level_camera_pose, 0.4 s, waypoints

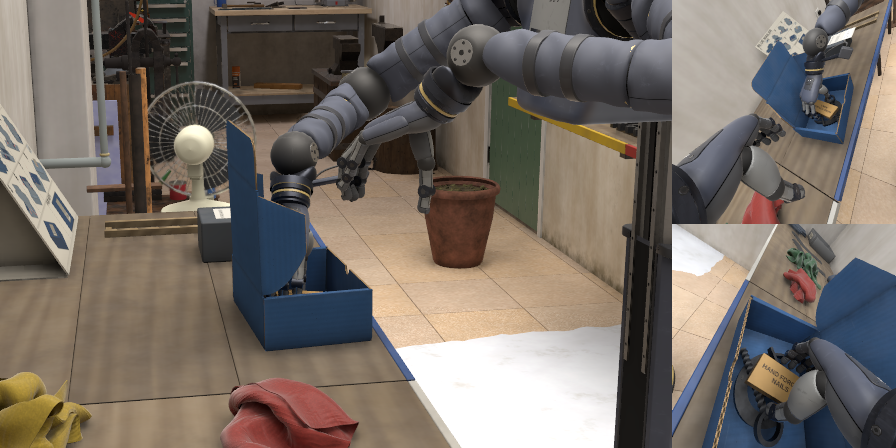R -61 512 1595, 0 100 0, -11 0 -99, 64, tips 15 7 124, 21 86 125, 4 86 125, -13 87 122, -27 88 110. L 68 315 1400, -8 100 4, 87 9 -49, 79, tips 15 0 124, 21 -94 125, 4 -94 126, -13 -95 122, -27 -94 107. Base. Camera 1372, 0 24 97, 100 0 0
R485628649500600500489500401064t500500500i500500500m500500500r500500500l500500500 L517579600492600504587509451079t500500500i500500500m500500500r500500500l500500500 B500500500

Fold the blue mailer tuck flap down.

R490599651482595476460471413064l500501500 Lm501500500l500499499
